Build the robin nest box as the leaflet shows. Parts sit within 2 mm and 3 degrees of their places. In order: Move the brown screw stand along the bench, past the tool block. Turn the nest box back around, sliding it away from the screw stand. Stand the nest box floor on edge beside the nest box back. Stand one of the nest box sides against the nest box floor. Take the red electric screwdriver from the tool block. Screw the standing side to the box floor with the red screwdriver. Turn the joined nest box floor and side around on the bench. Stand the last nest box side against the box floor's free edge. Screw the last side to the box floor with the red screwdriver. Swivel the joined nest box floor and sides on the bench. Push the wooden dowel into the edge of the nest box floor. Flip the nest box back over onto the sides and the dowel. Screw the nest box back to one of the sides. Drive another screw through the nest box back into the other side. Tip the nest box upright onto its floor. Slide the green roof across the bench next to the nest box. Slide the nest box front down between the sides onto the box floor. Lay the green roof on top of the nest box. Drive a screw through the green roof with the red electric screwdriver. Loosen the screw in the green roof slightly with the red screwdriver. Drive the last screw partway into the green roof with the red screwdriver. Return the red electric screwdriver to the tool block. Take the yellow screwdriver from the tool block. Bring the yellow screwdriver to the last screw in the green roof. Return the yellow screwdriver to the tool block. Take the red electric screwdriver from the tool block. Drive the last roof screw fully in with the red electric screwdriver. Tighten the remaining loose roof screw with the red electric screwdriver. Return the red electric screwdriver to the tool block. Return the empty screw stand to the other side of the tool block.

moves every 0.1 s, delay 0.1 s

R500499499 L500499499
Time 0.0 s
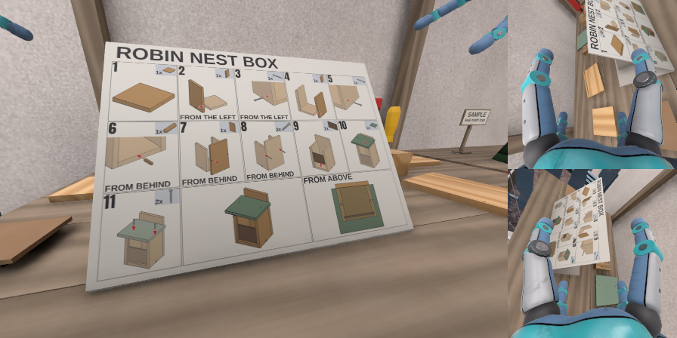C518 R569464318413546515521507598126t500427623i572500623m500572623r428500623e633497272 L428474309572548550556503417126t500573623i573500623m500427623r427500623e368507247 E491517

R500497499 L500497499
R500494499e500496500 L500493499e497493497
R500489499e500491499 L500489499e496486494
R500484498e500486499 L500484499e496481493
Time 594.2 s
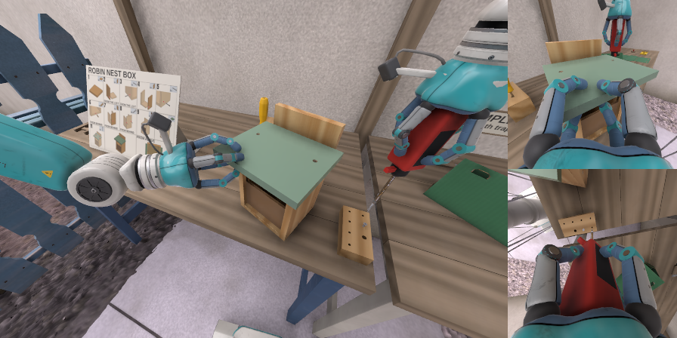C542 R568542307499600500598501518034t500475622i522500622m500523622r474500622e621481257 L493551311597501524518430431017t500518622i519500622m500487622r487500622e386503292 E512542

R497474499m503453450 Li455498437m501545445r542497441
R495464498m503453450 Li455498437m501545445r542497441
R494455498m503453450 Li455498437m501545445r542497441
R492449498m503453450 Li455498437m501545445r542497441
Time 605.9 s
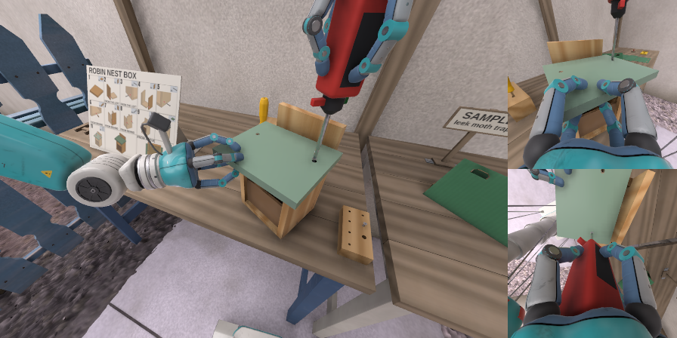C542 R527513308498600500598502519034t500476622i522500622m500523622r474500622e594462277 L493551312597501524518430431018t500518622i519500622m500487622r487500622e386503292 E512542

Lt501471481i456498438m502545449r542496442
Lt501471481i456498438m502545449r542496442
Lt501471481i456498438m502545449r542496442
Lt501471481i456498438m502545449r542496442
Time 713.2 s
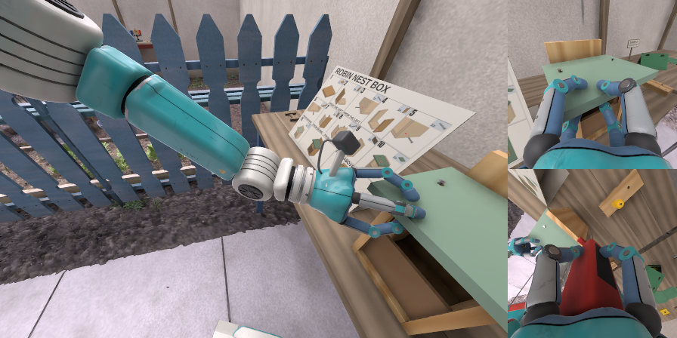C542 R610492270500600501524501403034t500476622i522500622m500523622r475500622e639444203 L552551282594501466477429433017t500518621i519500622m500487623r487500622e445505304 E512542

hold
hold
hold
R499497497 L498498500
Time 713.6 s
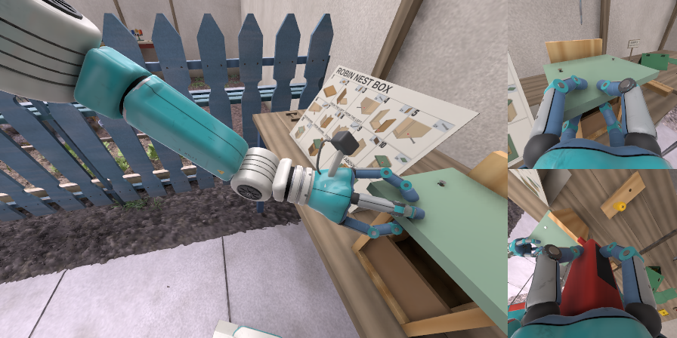C542 R609492271500600501524501403034t500476622i522500622m500523622r475500622e639444204 L552551282594501466477429433017t500517621i519500622m500487623r487500622e444505303 E512542

R499497499 L499498499 B500500500
R499498500
E490500
R498498501 L499498501 E467498
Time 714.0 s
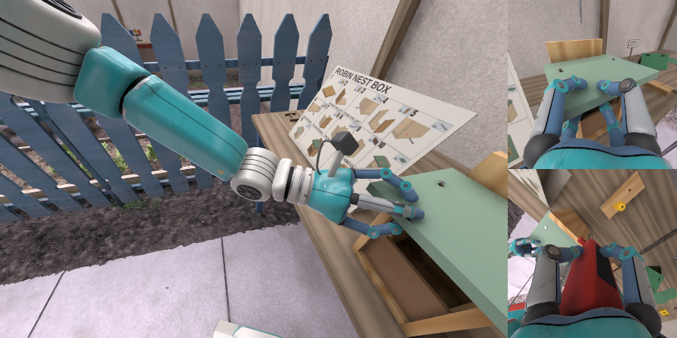C543 R609493272500600501525500403034t500476622i522500622m500523622r475500622e639444205 L551551282594501466477429433017t500518621i519500622m500487623r487500622e444505303 E512542

L498498500 E434496
R499497498 E401493
R500497498 L499498499 E376491
R501498498 L500498499 E365490
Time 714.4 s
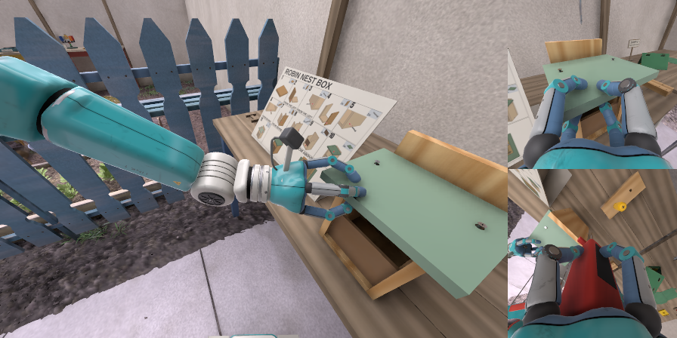C541 R587493307500600501557501418034t500476622i522500622m500523622r475500622e639444255 L529551297600501502502429429017t500518621i519500622m500487623r487500622e422505279 E491541

E369490
E387491
E418494
hold
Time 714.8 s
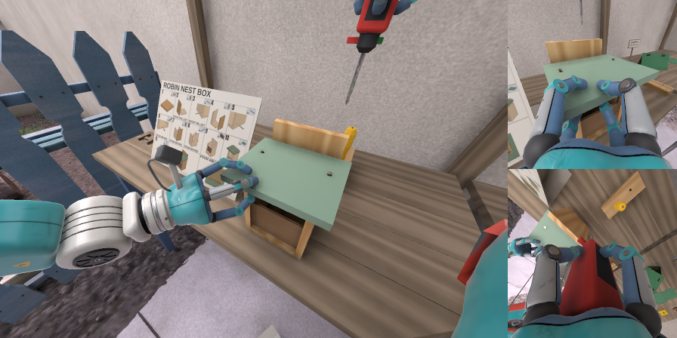C539 R538494340500600501590501456034t500476622i522500622m500523622r475500622e608445319 L492552303587501550536429439017t500518621i519500622m500487623r487500622e407506235 E462538

hold
hold
hold
hold
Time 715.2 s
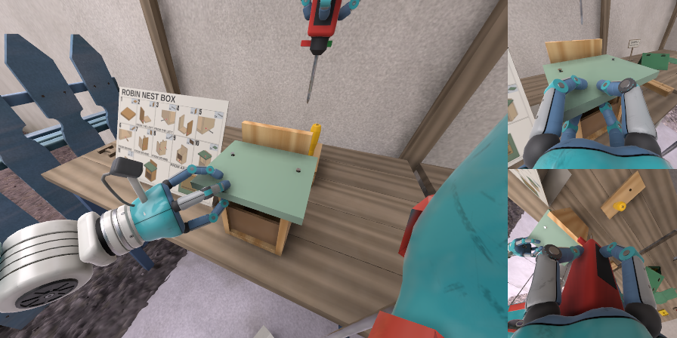C539 R530494342500600501593500463034t500476622i522500622m500523622r475500622e601445327 L487552302583501556540429442017t500518621i519500622m500487623r487500622e407506228 E458538

hold
hold
R504498504
R507498510
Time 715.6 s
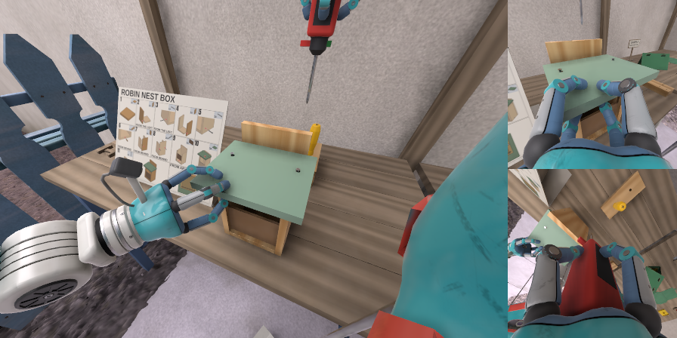C539 R531494343500600501593501463034t500476622i522500622m500523622r475500622e602445327 L487552302583501556540429442017t500518621i519500622m500487623r487500622e407506228 E458538

R513500520
R518501528500501500500
R522502536
R525502541501501500500
